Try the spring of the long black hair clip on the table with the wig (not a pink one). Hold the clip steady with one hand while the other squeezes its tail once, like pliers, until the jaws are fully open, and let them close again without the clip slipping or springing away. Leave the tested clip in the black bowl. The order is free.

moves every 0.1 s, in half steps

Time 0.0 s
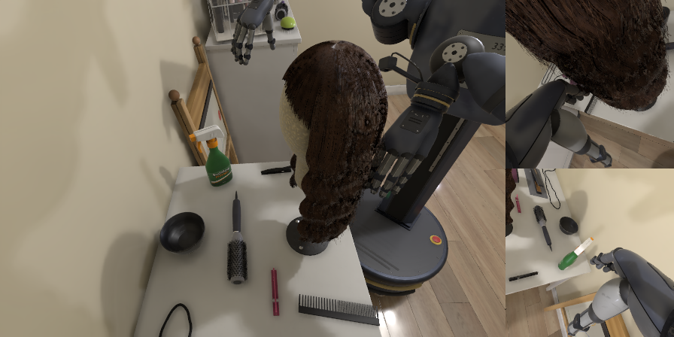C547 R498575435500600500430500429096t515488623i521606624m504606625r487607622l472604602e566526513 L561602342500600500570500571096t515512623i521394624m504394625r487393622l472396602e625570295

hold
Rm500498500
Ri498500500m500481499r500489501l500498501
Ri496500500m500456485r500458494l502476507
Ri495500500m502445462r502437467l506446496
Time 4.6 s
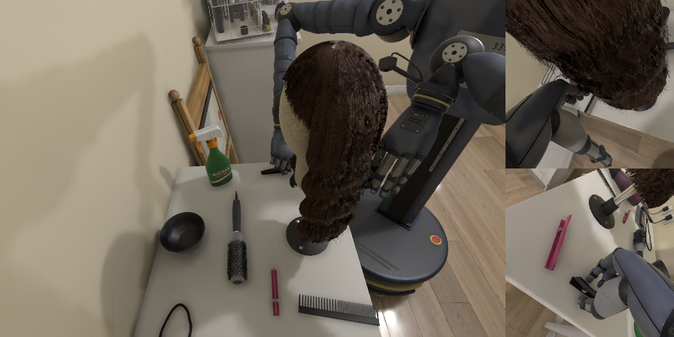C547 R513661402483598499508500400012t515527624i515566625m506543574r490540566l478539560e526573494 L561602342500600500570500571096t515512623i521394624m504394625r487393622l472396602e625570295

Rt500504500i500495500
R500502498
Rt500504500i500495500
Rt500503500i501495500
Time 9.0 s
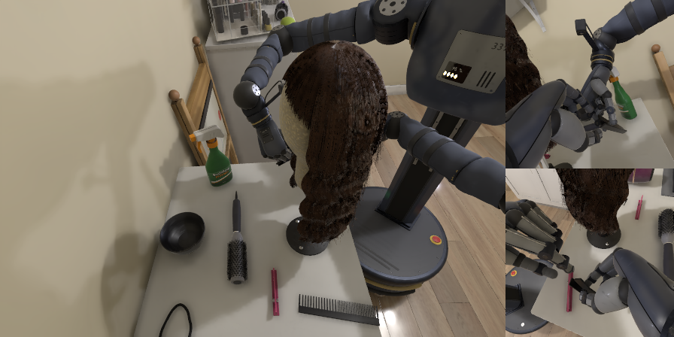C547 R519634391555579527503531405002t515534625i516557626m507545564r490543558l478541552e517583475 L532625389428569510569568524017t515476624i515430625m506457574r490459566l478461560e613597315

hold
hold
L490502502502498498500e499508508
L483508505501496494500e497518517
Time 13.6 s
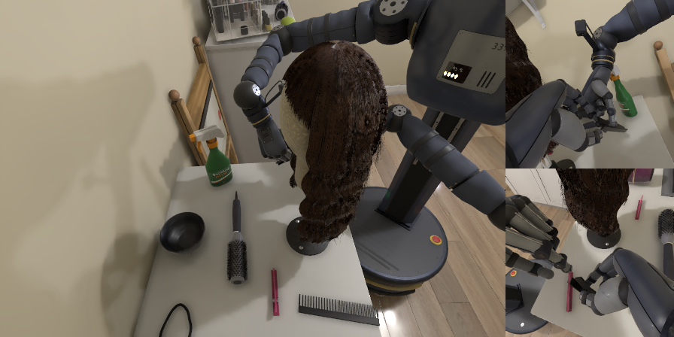C547 R519634391555579527503531405001t515534624i516557626m507544565r490543558l478541552e517583475 L533622390431572508571565527018t515476625i515430625m506457574r490459565l479461559e626620325

L514484497
hold
L500500500
hold
R497498496498502500500
R479496484499508506500
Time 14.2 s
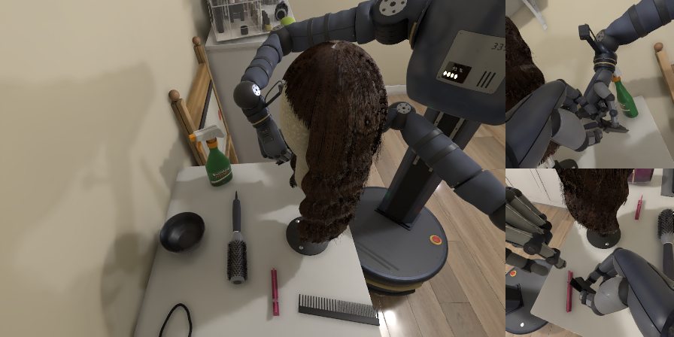C547 R519634390555579527503530405001t515534624i516557626m507544565r490543558l478541552e517583475 L534621389431572508571565527018t515476625i515429625m506457574r490459565l479461559e626620324

R458494469498514513500
R436492453497522517500
R422490441495526519500
R415488436494528523500t501507498i502492497e486500460
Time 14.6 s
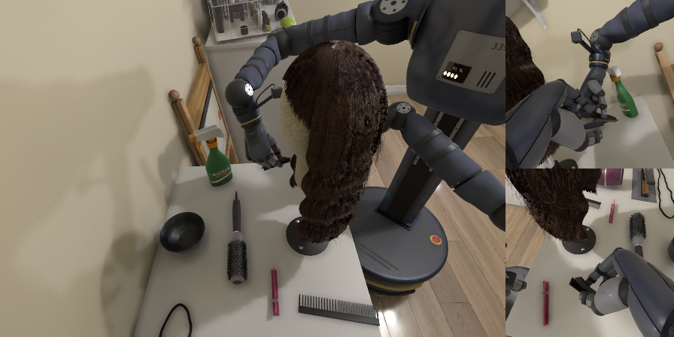C547 R506633381549585518486528405001t515534624i516557626m507544565r490543558l478541552e515585469 L534621389431572508571565527018t515476625i515429625m506457574r490459565l479461559e626620324

R415488436494530523500t501509498i502490497m500501499e486496456
R415488438496530523500t501510497i502489496m500501498r500500499l500500499
R415490438496528523500t501512497i501488496 L502500500
R415490436495528525500t502513496i502486495l500501499
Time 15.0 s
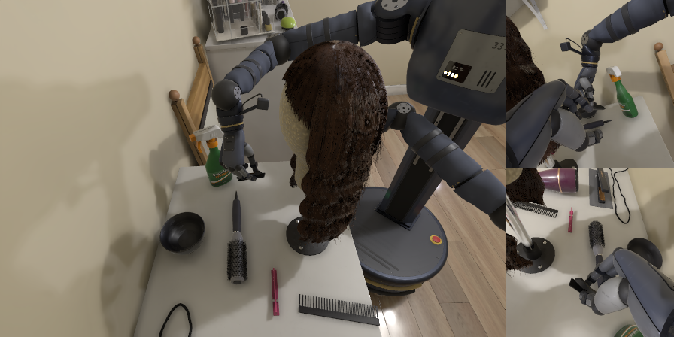C547 R488630367537593506462521410001t515534624i516556626m507545564r490542557l478541552e512584458 L534621389431572508571565527018t515476625i515429625m506457574r490459565l479461559e626620324

R415490435495530525500t502515495i502485494m500500499r500501499
R415490435495530525500
R415492436495530525500
R417494436494530523500e495492430
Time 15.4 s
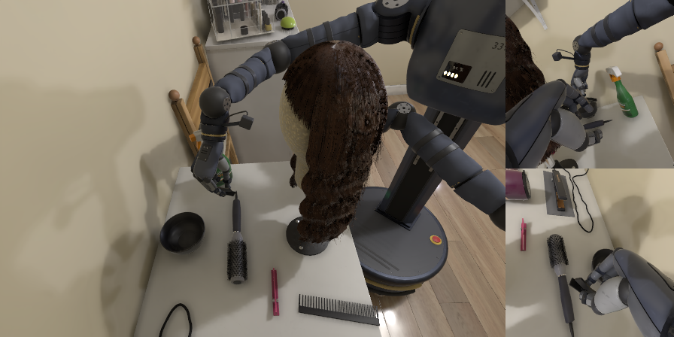C547 R469629353521598496441509420001t515535624i516556626m507545563r490543556l478542551e511585445 L534621389431572508571565527018t515476625i515429625m506457574r490459565l479461559e626620324

R417496434496530523500e500490423
R415498435497530525500e506494413
R419504436495528525500e512494410
R433516445496524521500
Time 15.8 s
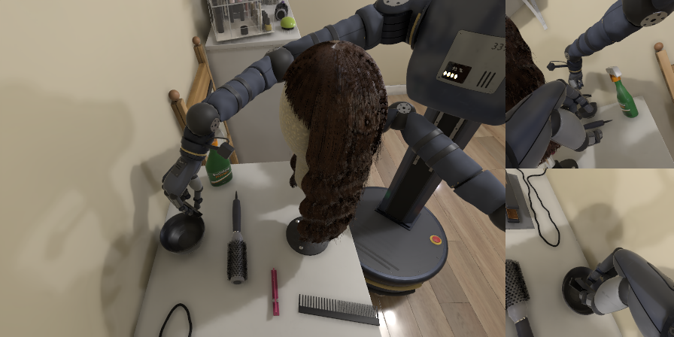C547 R450629339504599490425496434001t515535624i516556626m507545563r490543556l478542551e512583427 L534621389431572508571565527018t515476625i515429625m506457574r490459565l479461559e626620324

R450530460497518517500
R472540479498510511500
R491540494
R498528500t501512496i502488495
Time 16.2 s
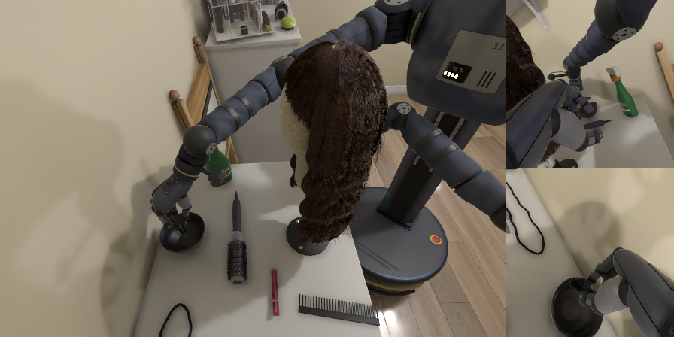C547 R443636333496599489420490441001t515535624i516556626m507545563r490543556l478542551e515584416 L534621389431572508571565527018t515476625i515429625m506457574r490459565l479461559e626620324

Rt501508498i501492497
Rt501507498i501493498m500500501
Rr500499501l501499501
R500502500t501507498m500500502
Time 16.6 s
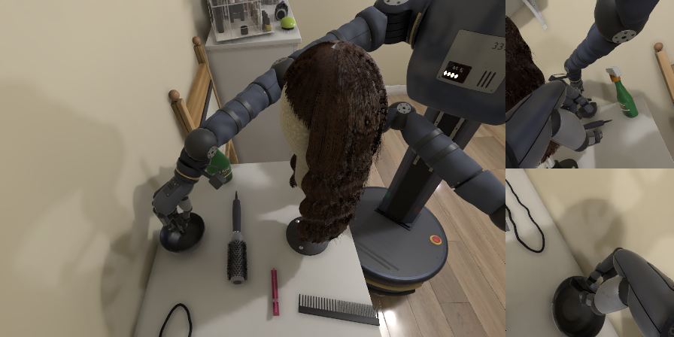C547 R443637334495599488420489441001t515534624i516557626m507545564r490543556l478542551e515585415 L534621389431572508571565527018t515476625i515429625m506457574r490459565l479461559e626620324

R501514504r500499501
R499530506
R499542506
R500548502
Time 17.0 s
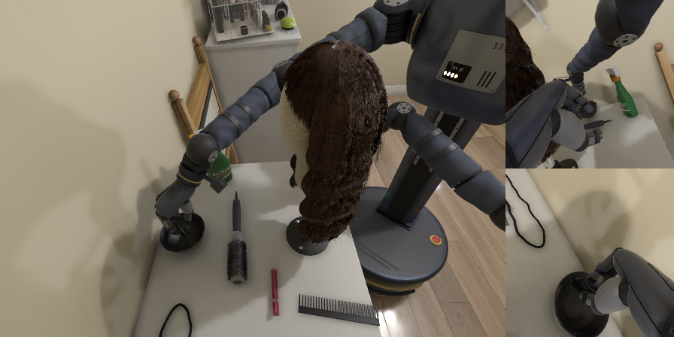C547 R443643335495599488420489441001t515534624i516557626m507545565r490542557l478541552e516587415 L534621389431572508571565527018t515476625i515429625m506457574r490459565l479461559e626620324

R502540500
R502530500
R502520498
R502514498
